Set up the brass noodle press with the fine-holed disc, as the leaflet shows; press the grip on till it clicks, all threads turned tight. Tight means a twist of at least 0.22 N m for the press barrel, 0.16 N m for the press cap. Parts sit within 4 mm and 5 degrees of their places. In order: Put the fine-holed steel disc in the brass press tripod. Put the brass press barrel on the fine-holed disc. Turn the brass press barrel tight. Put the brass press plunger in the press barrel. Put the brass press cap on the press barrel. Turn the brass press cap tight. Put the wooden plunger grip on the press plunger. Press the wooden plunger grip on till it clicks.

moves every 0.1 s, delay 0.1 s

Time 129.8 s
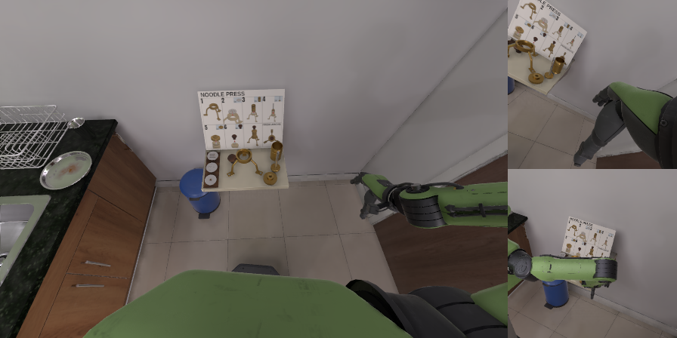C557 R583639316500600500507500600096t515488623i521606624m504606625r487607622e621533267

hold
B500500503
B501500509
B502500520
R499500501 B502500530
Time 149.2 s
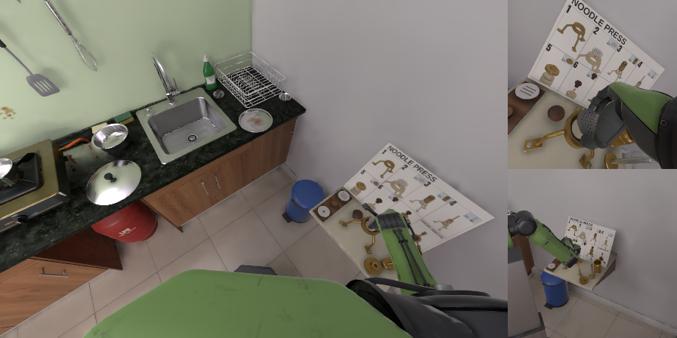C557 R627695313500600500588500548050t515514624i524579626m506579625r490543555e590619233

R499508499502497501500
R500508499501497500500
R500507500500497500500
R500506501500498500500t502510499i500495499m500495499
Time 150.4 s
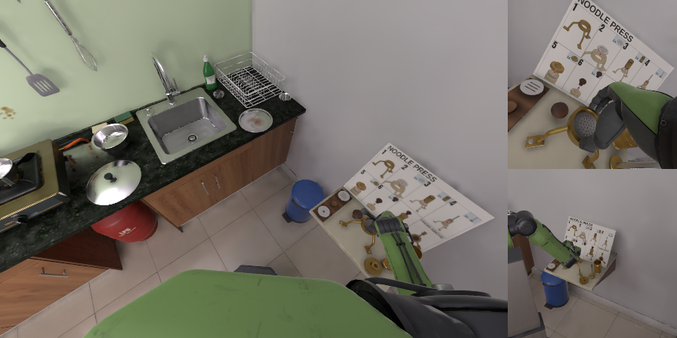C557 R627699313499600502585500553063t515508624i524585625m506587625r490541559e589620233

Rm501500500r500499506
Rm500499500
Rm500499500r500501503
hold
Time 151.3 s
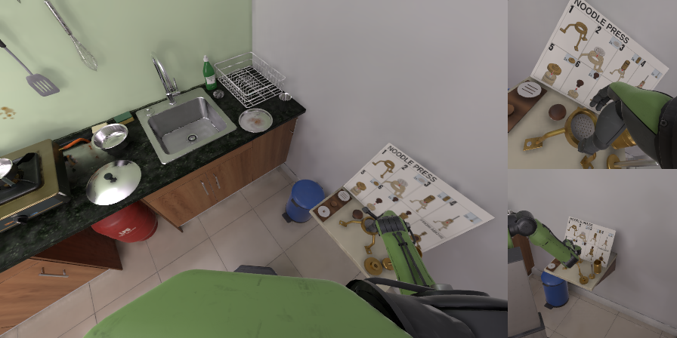C557 R628695312500600502588499548073t515503624i524591626m506591625r490540566e591618231

R538502471497517498500
R543504468498520497500
R544504467499521497500
R542503468500521497500
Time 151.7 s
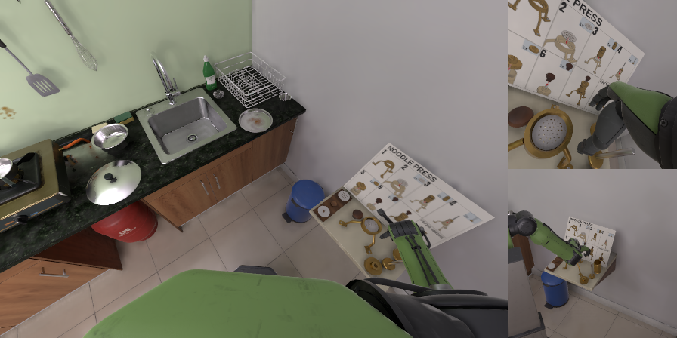C557 R644696299504600498597497524074t515502624i524591625m506591625r490540566e596615232

R536502472501518497500
R530501477501515497500
R522500483501512498500
R515499488501508498500
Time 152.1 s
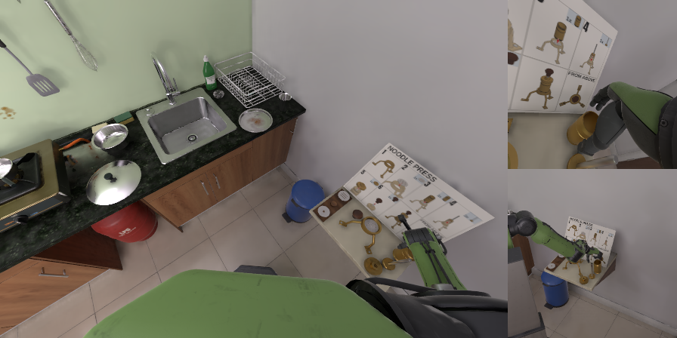C557 R659698289507600499600493499074t515502624i524591625m506591625r490540566e598613235

R508499493501504499500
hold
hold
hold
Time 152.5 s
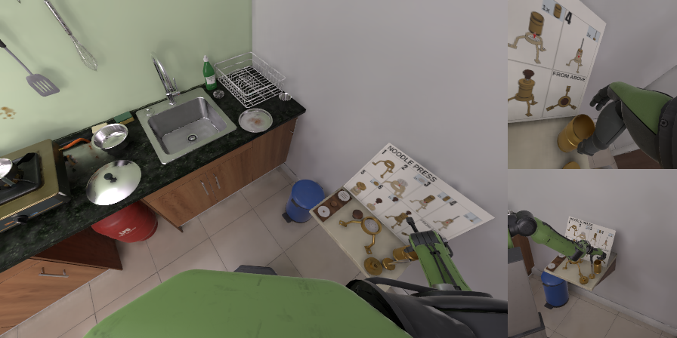C557 R662698286508600499599492493074t515502624i524591625m506591625r490540566e599612235

hold
hold
R500507500500498501500t500505500i500495500m500495500
R500515501500496502500
R499519501500495503500t500505500
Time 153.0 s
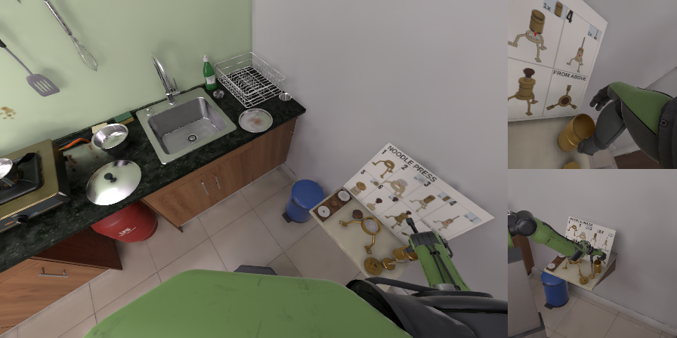C557 R662701286507600499600493496067t515505624i524587625m506588625r490540566e598613237

R499517501500495503500t500510500i499496500m500495500r500500499
R500513500500495502500t500501500i500499500m500499500r501500500
R500509500500496501500r501500500
Rr500500501
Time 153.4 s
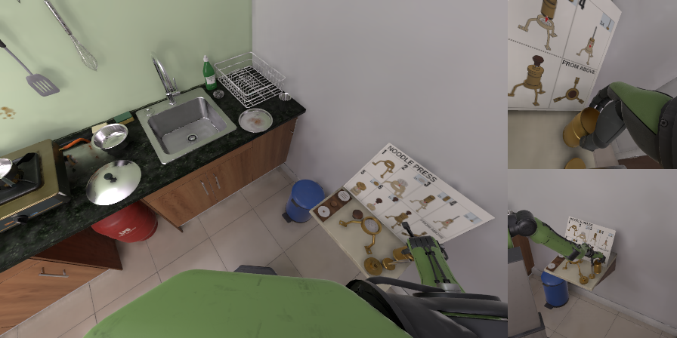C557 R661707286504600500600496503061t515509625i524585625m506585625r491540566e596615241

R500501500
hold
Rt500504500i500496500m500496500
Rt500505500i500495500m500495500
Rt500505500m500495500
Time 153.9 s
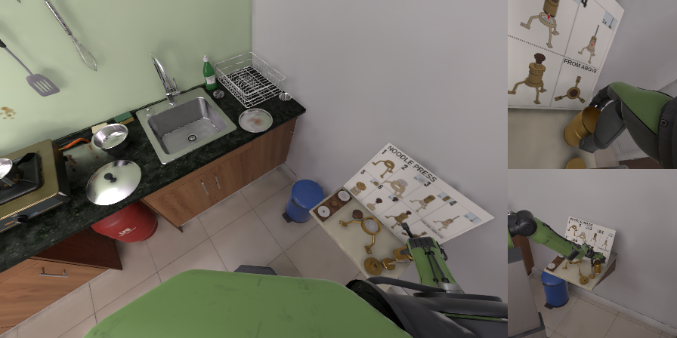C557 R661707287503600500600497503059t515509624i524583625m506584625r490540567e596615241

Rt500504500i500495500m500495500
Rt500500499i500499500m500499500
Rt501517498i499492499m500492498r500500498
Rt502535492i498484497m500484496r500500497
Rt504547485i498477495m499478493
Rt504544486r500500497
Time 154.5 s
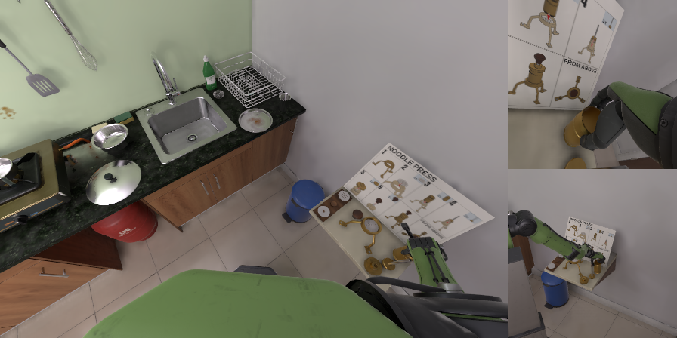C557 R661707287503600500600497503050t515514624i524579625m506580625r490540564e596615241

Ri498477495m500478493r500500497
Rt503538489i498479496m500480495
Rt502532492i498483497m500483496r500500497
Rt501526495i499486498m500486497
R500498499500499500500t500518497i499490499m500490498r500501497
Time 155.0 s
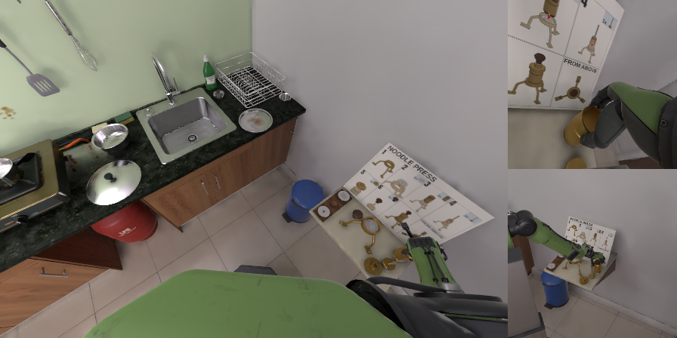C557 R661707287503600500600497503050t515514624i524579625m506580625r490540560e596615241

R499492499501496498500t500515498i499492499m500492498r500501497
R499483498502493497500t500513499m500493499
R498471496504489495500t500516498m500491498r500501498
R495461495505486495500t501524496i499489499m500488498
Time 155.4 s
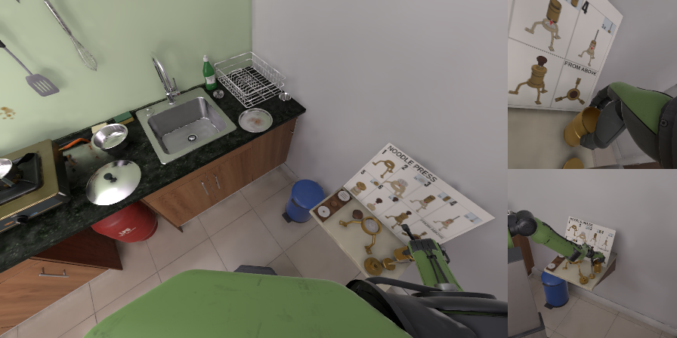C557 R661703286506600502599493510052t515513625i524579625m506580625r490541557e599612230

R491454498505483495500t502532493i499485498m500485496r500502499
R485451506503482496500t503533492i499484498m500484496
R474458517500486497500m500485496
R463468527497491498500t503530493i498486497
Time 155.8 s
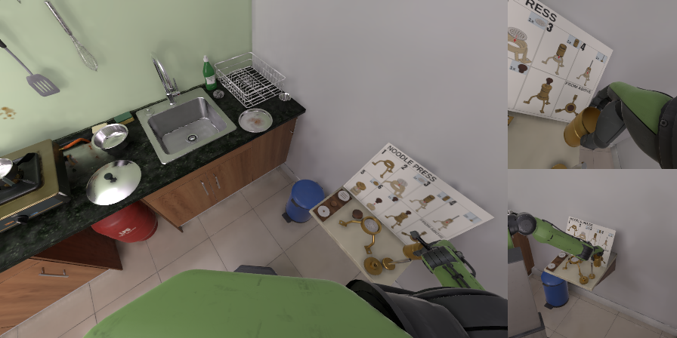C557 R657684287512599509593486533050t515513624i524578626m506579625r490543556e609596217

R457479533497497499500t502528494m499486496
R456486537497501501500t502525495i498488498m499487497
R456491537497504503500t502523496i499489499m500489498
R459492536497505505500t502522497i499490499
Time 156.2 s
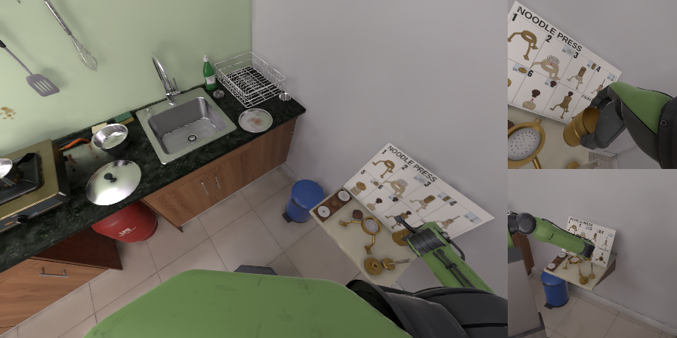C557 R640676300512599505592487536051t515513624i523579625m506579625r490543556e604604221

R465496532497503505500t501521497m500490498
R473501526497500505500t501520497i499490499
R484508515498498504500
R494511505500496502500t501522496
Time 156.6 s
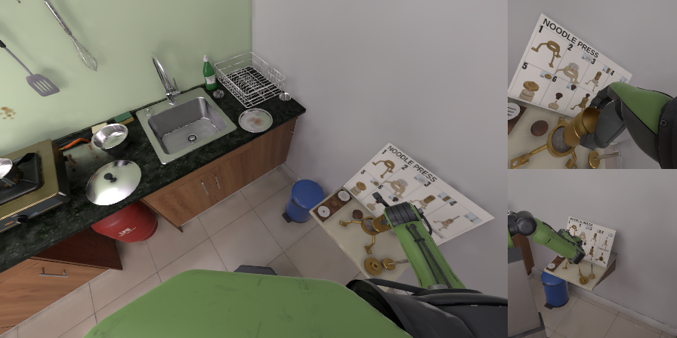C557 R627676312505600500594495534051t515513625i524579626m506579626r490543556e596615230

R499508500t501523496i499489498m500489497
Rt501524496i499488498m500488497
Rt501525495
R498499501500500500500t501526495i499488498m500487497
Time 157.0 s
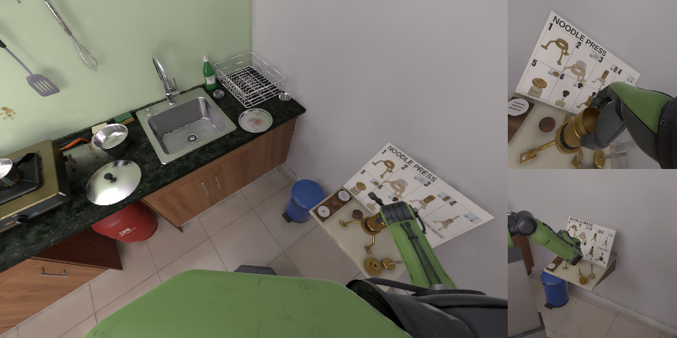C557 R626679313504600501593496536051t515513625i524579625m506579626r490543556e595615231

hold
R499503500499498500500
R500506500498496500500
R500508501499495500500t502525495
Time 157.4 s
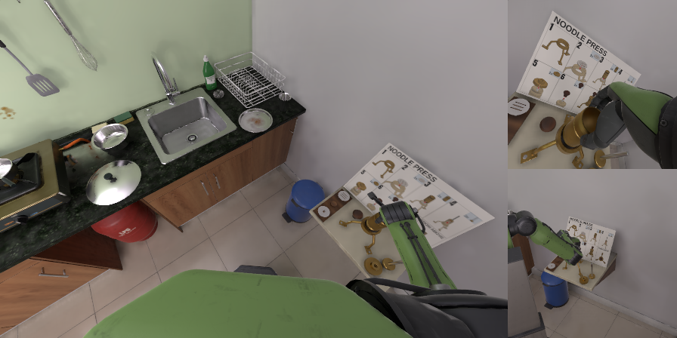C557 R627680313504600500592497538051t515513625i524579625m506579626r490543556e594616231

R499506501500496500500
R499503500
R499500500500499500500
hold
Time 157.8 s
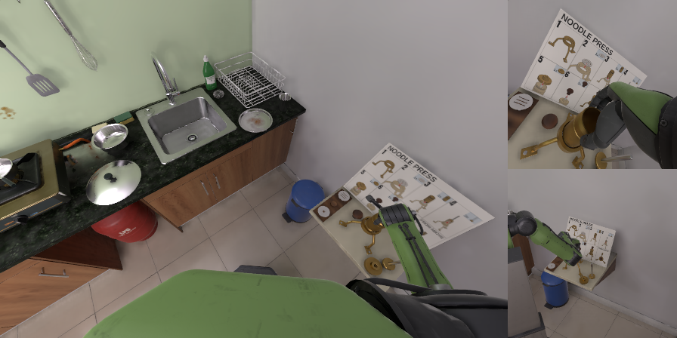C557 R627682313504600499591497542051t515513624i524578625m506579626r490543556e594616231

hold
R500499500501512503500t501522496i499491499m500490497
R501499500501525505500t501520497i499492499m500491497
R501500500501533506500t501518498m500492498
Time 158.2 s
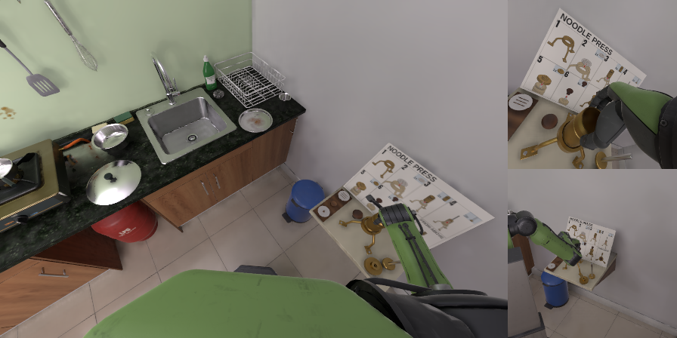C557 R627682313501600500595499532051t515513624i524578625m506579625r490543556e593617234

R501500500500537506500i499493499
R500500500500539505500m500493499
R500500500500540504500t501521497m500492499
R499500500499540503500t502523496i499493499m500492498
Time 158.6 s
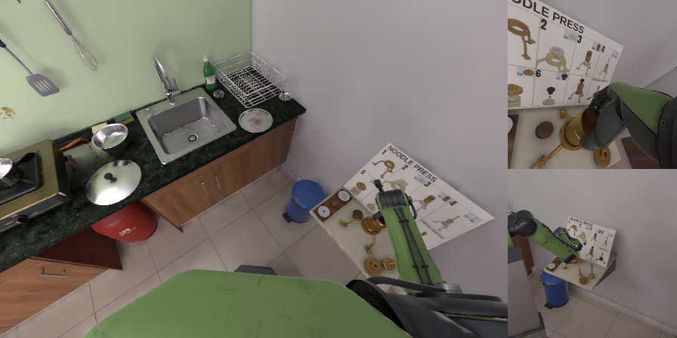C557 R627682313495600502598506479051t515512625i524578625m506578625r490543556e589620246

R499501500498540501500i499492499m500491498
R498501500498540500500
R498500501497539498500
R498501501496539497500t501522496
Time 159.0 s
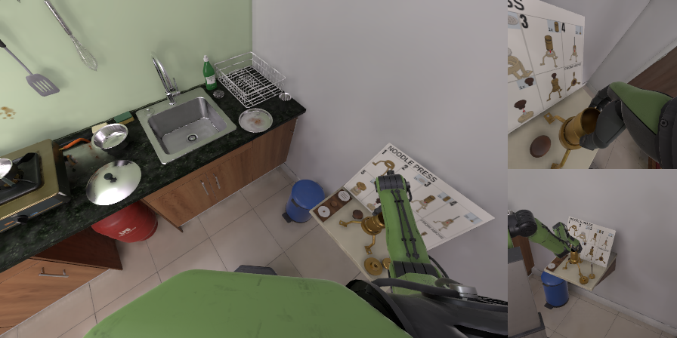C557 R627682312496600503570505429051t516512625i524578625m507578625r490543556e586618262

R498501502495539496500
R498500502495534496500
R499501501495529497500t501518497i499492499m499491498
R499501500496518499500t500506500i499496500m500495499
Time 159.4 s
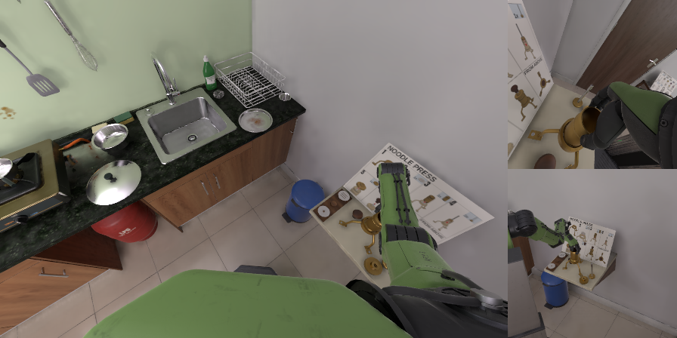C557 R627682313502600497525497403051t515514624i524579625m507580625r490543556e585609282

R499501499498508500500t500498501i500499500m500499500
Rt500496501i500500499m500500499
R498500499500498500500t500496500i500502500m500501500
R499500499502488500500t500496500i500503500m500503500
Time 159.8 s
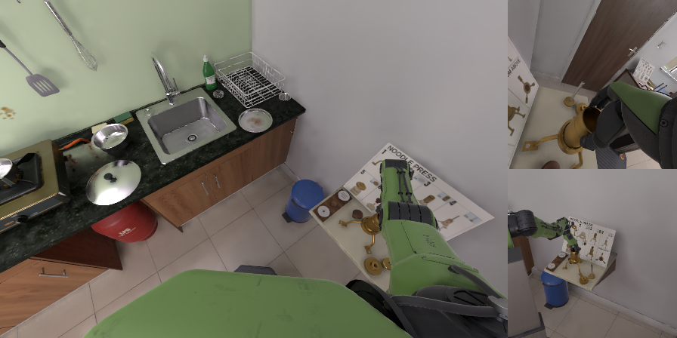C557 R627683313501600494513494401055t515511625i525581625m507582625r490543556e585607285

R500500499504478502500i500503500m500503500
R501500497505470503500
R503500497506460504500
R502501498506451505500i499501500r500498504
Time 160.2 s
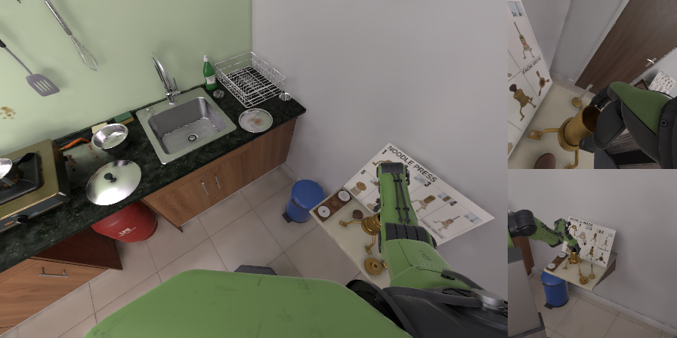C557 R627682313499600500546501411062t515508625i525584625m507585625r490543556e586617267

R501500500504447504500t500501500r500497506
R500500502503447501500r500498507
R499500502502447499500r500499506
R499500502500447496500r500500504
